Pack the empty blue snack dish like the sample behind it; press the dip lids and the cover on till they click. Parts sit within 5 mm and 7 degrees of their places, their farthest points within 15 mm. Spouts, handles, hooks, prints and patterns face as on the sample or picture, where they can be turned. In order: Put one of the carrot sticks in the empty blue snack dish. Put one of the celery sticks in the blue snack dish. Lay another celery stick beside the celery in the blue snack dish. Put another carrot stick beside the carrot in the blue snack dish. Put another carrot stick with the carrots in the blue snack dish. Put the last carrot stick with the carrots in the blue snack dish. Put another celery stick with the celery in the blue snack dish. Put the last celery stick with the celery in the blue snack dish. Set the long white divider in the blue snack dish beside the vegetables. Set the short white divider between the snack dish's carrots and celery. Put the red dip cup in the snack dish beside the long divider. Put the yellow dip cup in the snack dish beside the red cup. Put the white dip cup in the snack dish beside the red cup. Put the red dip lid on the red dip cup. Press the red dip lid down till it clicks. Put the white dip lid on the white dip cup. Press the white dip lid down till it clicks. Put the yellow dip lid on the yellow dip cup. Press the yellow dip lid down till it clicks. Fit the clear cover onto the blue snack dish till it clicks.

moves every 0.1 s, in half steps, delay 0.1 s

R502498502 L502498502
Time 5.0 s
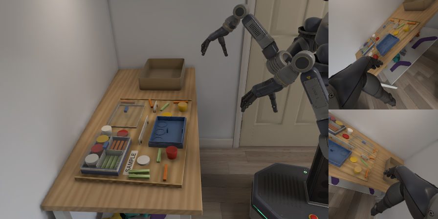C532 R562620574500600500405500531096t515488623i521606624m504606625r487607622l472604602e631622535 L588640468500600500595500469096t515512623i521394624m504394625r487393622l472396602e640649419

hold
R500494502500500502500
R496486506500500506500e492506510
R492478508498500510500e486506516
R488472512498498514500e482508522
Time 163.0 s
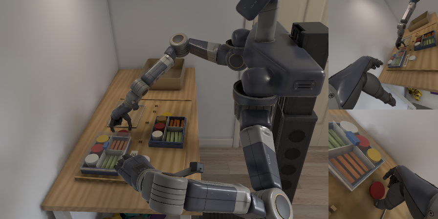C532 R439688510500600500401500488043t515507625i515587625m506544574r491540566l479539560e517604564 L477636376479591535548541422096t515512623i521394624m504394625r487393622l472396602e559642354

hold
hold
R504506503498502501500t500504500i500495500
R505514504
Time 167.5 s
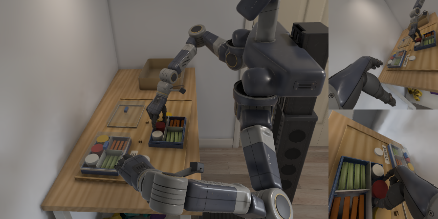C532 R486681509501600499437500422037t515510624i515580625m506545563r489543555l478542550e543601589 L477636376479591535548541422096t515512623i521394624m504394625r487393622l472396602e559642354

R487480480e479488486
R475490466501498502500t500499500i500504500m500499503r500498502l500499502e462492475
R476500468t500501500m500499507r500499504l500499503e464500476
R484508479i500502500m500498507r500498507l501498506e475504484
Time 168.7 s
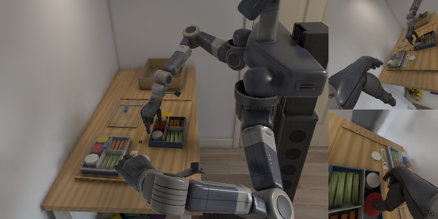C532 R480680501501600502438502421046t513504623i515585625m506543574r490540565l478540558e534599582 L478636376479591535548541422096t515512623i521394624m504394625r487393622l472396602e558642354

R506532511t503508502l500499501
Rt504509502
Rt504510501
Rt504510501
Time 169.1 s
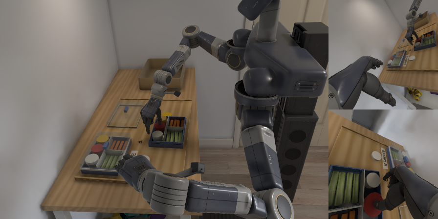C532 R480680501502600503438503421045t514504624i515585625m506543574r490540565l478539559e533599582 L478636376479591535548541422096t515512623i521394624m504394625r487393622l472396602e558642354

Rt504508501i500502500r500500501
R505514509t504508501
R505492509
R502478499e516492512
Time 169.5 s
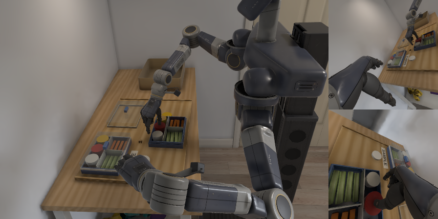C532 R481680502502600503438504421042t515508625i515587626m506543574r490540566l478539559e533599582 L477636376479591535548541422096t515512623i521394624m504394625r487393622l472396602e558642354

R500470487494498506500t501501500
R494478458497488504500t498496499
R483492425498478501500t498495499
R474500405498472501500e432534436
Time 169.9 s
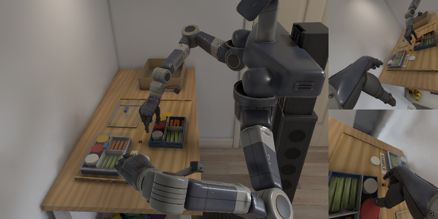C532 R479675495500600500443500418040t517510625i515587626m506543574r490540566l478539559e533598581 L478635376479591535548541422096t515512623i521394624m504394625r487393622l472396602e558642354

R472500400500468500500t499497500e435530428
R473500399501464502500e438542422
R474502400499464503500e444544416
R479528418498468501500e456548417
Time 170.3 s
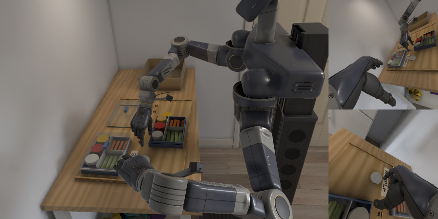C532 R472675472500600500466500406044t515506625i515587625m506543574r490540566l478539559e518606566 L477635376479591535548541422096t515512623i521394624m504394625r487393622l472396602e558642354

R487554437498472501500
R492556464498480501500
R498546488500490500500
R500526500501496502500
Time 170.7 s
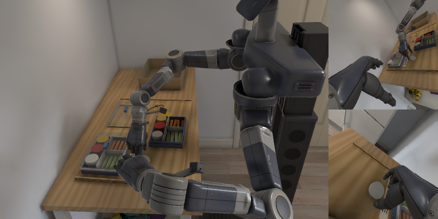C532 R469686460501600500484500401044t515506625i515587625m506543574r490540566l478539559e511618551 L477636376479591535548541422096t515512623i521394624m504394625r487393622l472396602e559642354

R504508503499498503500
hold
hold
R501508502t500501500i500498500
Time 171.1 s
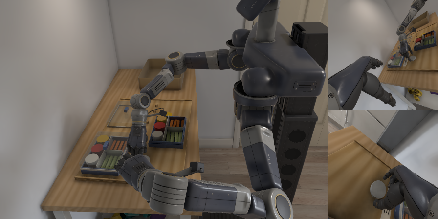C532 R469688460500600500486500401044t515506625i515587625m506543574r490540566l478539559e511621550 L477636376479591535548541422096t515512623i521394624m504394625r487393622l472396602e559642354

R501516502499502498500t500504500i500496500
R503516501i500496500
R503512501500500500500t500504500i500495500
Rt500503500i500496500
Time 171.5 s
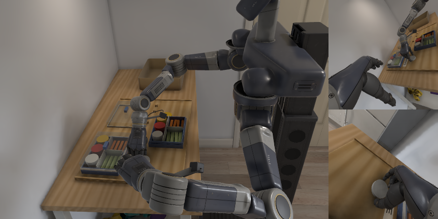C532 R469691460501600500485500401039t515509625i515584625m506543574r490540566l478539559e512623549 L477636376479591535548541422096t515512623i521394624m504394625r487393622l472396602e559642354

Rt500503500i500495500
Rt500503500
R501500502t500504500
R502486504i501495500
R504468507500496500500t500504500i501495500e498480505
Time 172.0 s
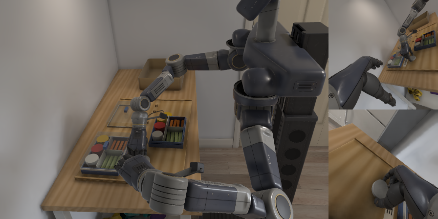C532 R469692460500600500485500401036t515511625i514581626m506543574r490540566l478539559e512623549 L477636376479591535548541422096t515512623i521394624m504394625r487393622l472396602e559642354

R509442518500486500500t500502500i500497500e499468514
R518430534500474500500t501507499i501493499m500500498r500500498l501501499e503470523
R526444554500468500500t501509499i501492499m500500497r500500497l501501497
R532466569500464500500t501510499i501491499m500500497
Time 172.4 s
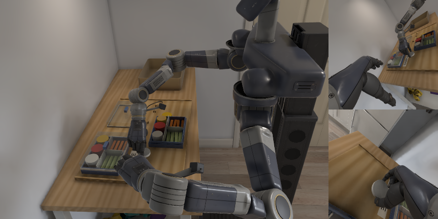C532 R471681464500600500496500400034t515512625i515579626m506543573r490540566l478539559e512617553 L477636376479591535548541422096t515512623i521394624m504394625r487393622l472396602e559642354

R539486577500462500500i500491499m500500497r500500497
R538496580500464500500m500500497r500500497l501501498e525508543
R538500580499466498500m500500497l501501498e527504542
R537502578501468497500i501491499m500500497r500500497l500500498e523502535
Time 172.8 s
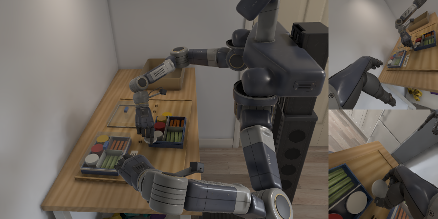C532 R478676480500600500523500403033t515513624i515578625m506543569r490540562l479540556e518618564 L477636376479591535548541422096t515512623i521394624m504394625r487393622l472396602e559642354

R528508557502476499500m500500497l500500498
R518512534500486500500m500500497r500501497l500500498
R510510515
R503504505502498499500m500501498r500501498l500501498
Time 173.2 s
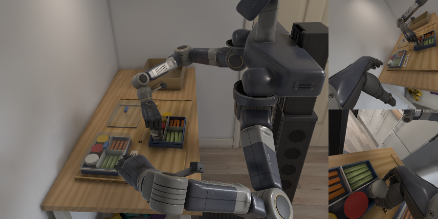C532 R484678492500600499541500409033t515513624i515578625m506543566r490540559l479540553e522619570 L477636376479591535548541422096t515512623i521394624m504394625r487393622l472396602e559642354

R501500502
Rm500501498r500501498
hold
R503502501499500498500
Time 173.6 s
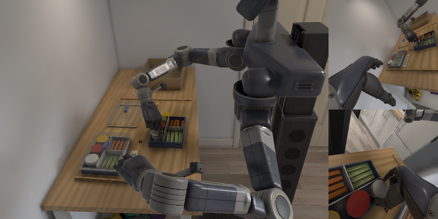C532 R484679493500600500541500409034t515513624i515578625m506545563r490542557l478541551e522620570 L477636376479591535548541422096t515512623i521394624m504394625r487393622l472396602e559642354

R504506500
R504508498
R503510501
R501510502
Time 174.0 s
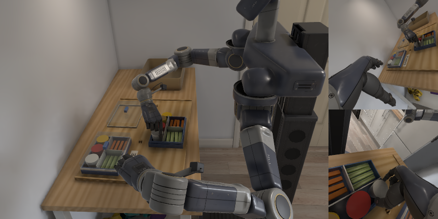C532 R484680492501600500541499409034t515513624i515578625m506545563r490542556l478541551e522621570 L477636376479591535548541422096t515512623i521394624m504394625r487393622l472396602e559642354

R501508502
hold
hold
hold
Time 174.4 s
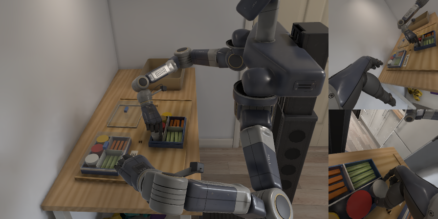C532 R484682492501600500541499409034t515512624i515579625m506545563r490542556l478541551e522622569 L477636376479591535548541422096t515512623i521394624m504394625r487393622l472396602e559642354

Rt500505500i500495500
Rt500501500i500499500
Rt500498500i500502500
Rt500497500i500503500
R503488501t500496500i500504500
R506476494t500496500i500504500
R514480479t500498500i500504500m500499505r500499502l500499503e492486493
R521492462m500499506r500499506e489490488
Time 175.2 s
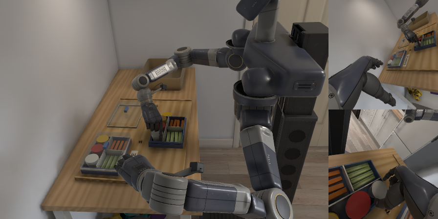C532 R485679492501600500541499409040t515508624i515583625m506545563r490542556l478541551e522621570 L477636376479591535548541422096t515512623i521394624m504394625r487393622l472396602e559642354

R520500465501500502500t500501500m500501507r500500505l501498504
R515506476m500500506r500499503l501499504
R508512489m500500505r500500502l500500503
R504516498m500499504r500500502l500500503
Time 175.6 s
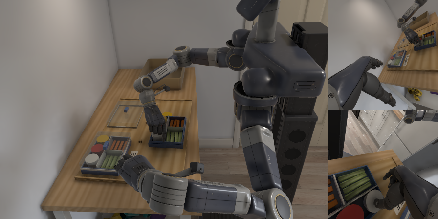C532 R488679485501600501541500409042t515508624i514585625m506544570r490541561l479539555e520619567 L477636376479591535548541422096t515512623i521394624m504394625r487393622l472396602e559642354

R504518503r500500503
R502524504
R502528504r500500502l501500501
R501532506t500504501r500500502
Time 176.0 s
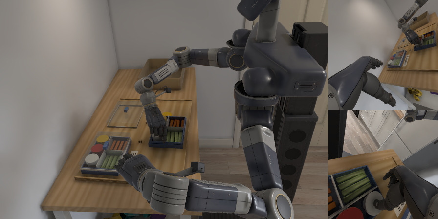C532 R488680484500600501541501409044t515506624i514585625m506543574r490541564l478539558e520620566 L478636376479591535548541422096t515512623i521394624m504394625r487393622l472396602e559642354

R499532507t500505501
Rt500506501
R500532509t500507501
Rt499508501
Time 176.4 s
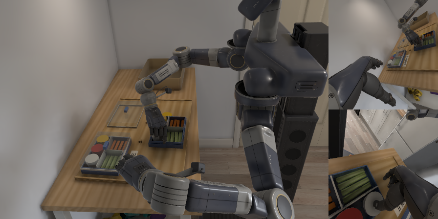C532 R488680484498600504541504409045t515505624i514585625m506543574r490541566l479539559e519620566 L478636376479591535548541422096t515512623i521394624m504394625r487393622l472396602e558642354

hold
Rt499509501
hold
R499520507t500508501i501502500
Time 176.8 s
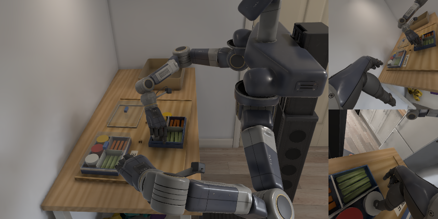C532 R488680484498600504541505409044t515505624i514585625m506543574r490541566l479539559e519619566 L478636376479591535548541422096t515512623i521394624m504394625r487393622l472396602e558642354

R498500505491498496500e509510509
R499482507
R502472508
R507474526495496498500t500496500l500500501
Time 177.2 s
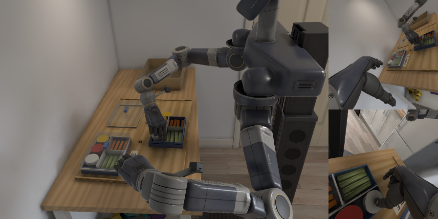C532 R488679485499600502542502409038t515512625i515587625m506543574r490541566l479539559e520619567 L477636376479591535548541422096t515512623i521394624m504394625r487393622l472396602e558641354

R513486559496492500500t500494500e526494536
R514496586498486501500e535496545
R512500600500482500500e535500540
R513500602499480498500e536498538
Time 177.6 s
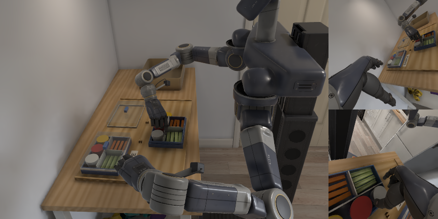C532 R489675496499600500547500412042t515508625i515587625m506543574r490541566l479539560e525618574 L478636376479591535548541422096t515512623i521394624m504394625r487393622l472396602e559642354

R514500603500478500500e534494534
R514500603502476499500e531494529
R514500603502476499500e529492525
R513502602502476499500e527494522
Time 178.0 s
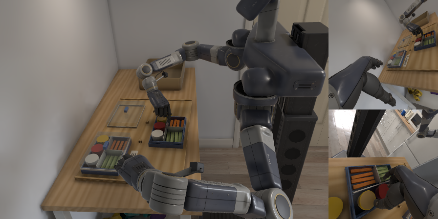C532 R492676519500600499561500421043t515507625i515587625m506543574r490541566l479539560e534617582 L477636376479591535548541422096t515512623i521394624m504394625r487393622l472396602e559642354

R513506602502478499500e526494520
R512522591502480499500e518500513
R509546568500482500500e509514504
R506558542501486502500e501522497
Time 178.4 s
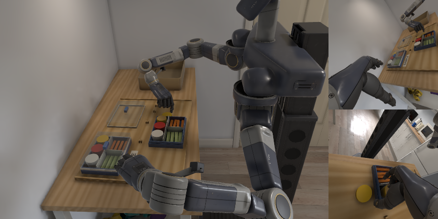C532 R495678541500600499574500432043t515507625i515587625m506543574r490541566l479539560e540616587 L477636376479591535548541422096t515512623i521394624m504394625r487393622l472396602e559642354

R504550520503492501500
R503532505
hold
R502502499500500500500
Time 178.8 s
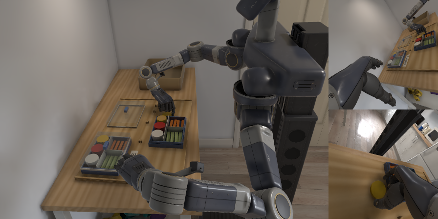C532 R495688546500600500578500438043t515507625i515587625m506543574r490541566l479539560e541621587 L477636376479591535548541422096t515512623i521394624m504394625r487393622l472396602e559642354

hold
hold
hold
R501506502t500501500i500497500
R503514501t500503500i500495500
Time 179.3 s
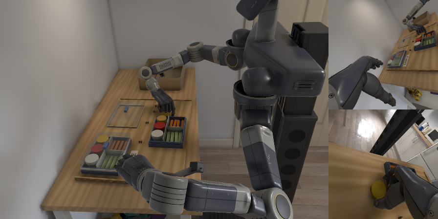C532 R495689546500600500578500438043t515507625i515587625m506543574r490541566l479539560e540621586 L477636376479591535548541422096t515512623i521394624m504394625r487393622l472396602e559642354

R503516501
R501512502t500503500i500495500
R503506501i500495500
R503502501t500502500
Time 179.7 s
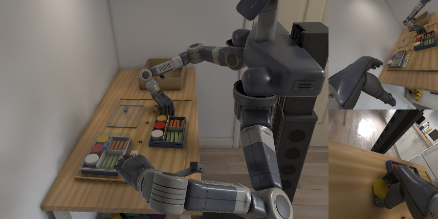C532 R495692546500600500578500438038t515510625i515582625m506543574r490541566l479539560e540623586 L477636376479591535548541422096t515512623i521394624m504394625r487393622l472396602e559642354

Rt500503500i500495500
R501500502
R501486502t500503500i500495500
R500466500500504500500t500499500i500499500e500482504
R499446489500516500500t500504500i500496500m500500499r500500499l500500499e505474509
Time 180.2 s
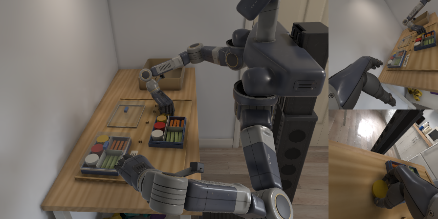C532 R495691546500600500578500438035t515511625i515579626m506543574r490541566l479539560e540622586 L477636376479591535548541422096t515512623i521394624m504394625r487393622l472396602e559642354

R497434477500528500500t501509499i501492499m500500497r500500497l500500497e514474513
R491446462500534500500e506484506
R485466447500536500500t501510499i501491499m500500497r500500497e497494499
R482482437500536500500t500510499m500500497r500500497l501501498e490500494
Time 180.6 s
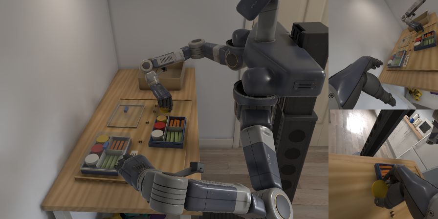C532 R494678541500600500565500424034t515512625i515578625m506544572r490541564l479540558e542617588 L478636376479591535548541422096t515512623i521394624m504394625r487393622l472396602e559642354

R481494435498534501500m500500497l501501498e489506492
R486506448498526501500m500500497r500500497l501501498e492510493
R494514467498516501500m500500497r500500497l500500498
R499510485500508500500
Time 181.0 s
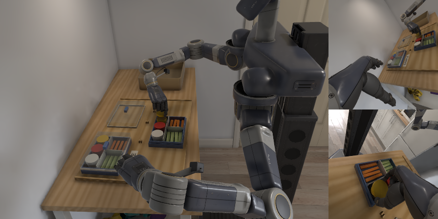C532 R490677528500600500545500411033t515513624i516578626m506544568r490541561l479540555e540618587 L477636376479591535548541422096t515512623i521394624m504394625r487393622l472396602e559642354

Rm500500497r500501497l500500498
R501500502
Rt501509499m500501497l500501498
Rr499501498
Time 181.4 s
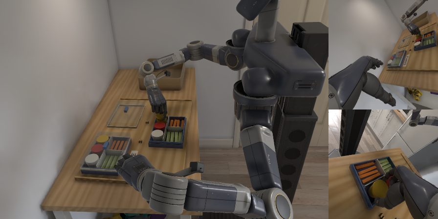C532 R489678526501600500542500409033t515513624i516578626m506544565r491541558l479541553e540619586 L477636376479591535548541422096t515512623i521394624m504394625r487393622l472396602e559642354

R502504499498500501500
R502510499497500499500
R500512500
R500510500
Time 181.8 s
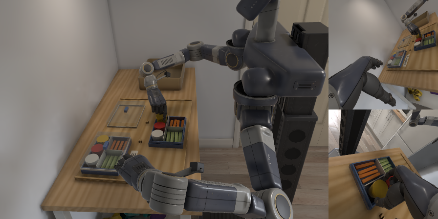C532 R489679526501600499542499409034t515513624i516578626m506545563r490542556l478541552e540620586 L477636376479591535548541422096t515512623i521394624m504394625r487393622l472396602e559642354

R503508501
R503508501
hold
hold
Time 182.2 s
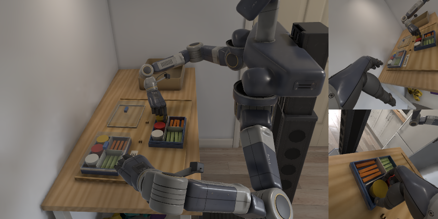C532 R489682525501600499542499409034t515513624i516578626m506545563r490542556l478541552e540621586 L477636376479591535548541422096t515512623i521394624m504394625r487393622l472396602e559642354

hold
Rt500505500i500495500
R503500501500502500500t500499500i500499500
Rt500498500i500501500
R503498501500500500500t500497500i500503500
R503486501t500497500i500504500
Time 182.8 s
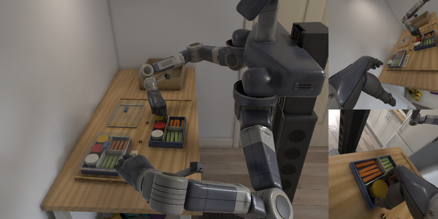C532 R489682525501600499541499409036t515511624i515579626m506545563r490542556l478541552e540621586 L477636376479591535548541422096t515512623i521394624m504394625r487393622l472396602e559642354

R504476495t500496500i500504500
R515480476t500498500i500504500m500499504r500500503l500499502e496484500
R522492461501500502500m500499507r500499504l501497503
R521500464t500501500m500499509r500497505l500498505
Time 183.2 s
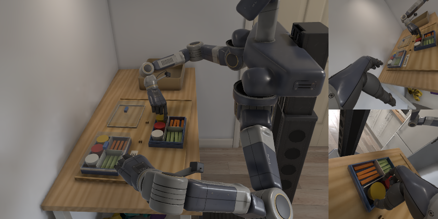C532 R490678523501600499541499409042t515507624i515584626m506544564r490542557l478541552e539619586 L477636376479591535548541422096t515512623i521394624m504394625r487393622l472396602e559642354

R515506474r500499506
R507512487500500500500m500500504l501500503
R504516498m500500502r500501503l501500502
R501520502r500500502l501500502
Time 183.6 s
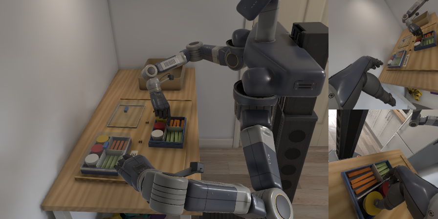C532 R493679517500600500541500409042t515508624i515585626m506543572r490540563l478539557e539620586 L477636376479591535548541422096t515512623i521394624m504394625r487393622l472396602e559642354

R502524504
R501528506l500500501
R501532506t500503501l500500501
R499532507
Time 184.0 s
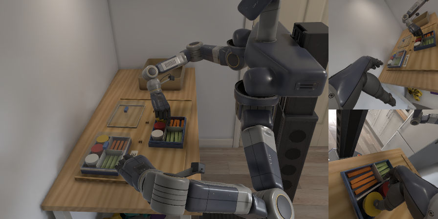C532 R493680516499600502541502409043t515506624i515585626m506543573r490540565l479539559e538620585 L478636376479591535548541422096t515512623i521394624m504394625r487393622l472396602e559641354

R500530509t499505501
R500514509
R500496509t499506501e504500503
R501482506
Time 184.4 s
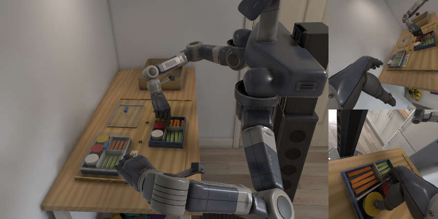C532 R493680517498600504541504409042t515507624i515585626m506543573r490540565l479539559e538620585 L478636376479591535548541422096t515512623i521394624m504394625r487393622l472396602e559642354

R501470502
R504476500t500498500m500500501
hold
Rr500500501
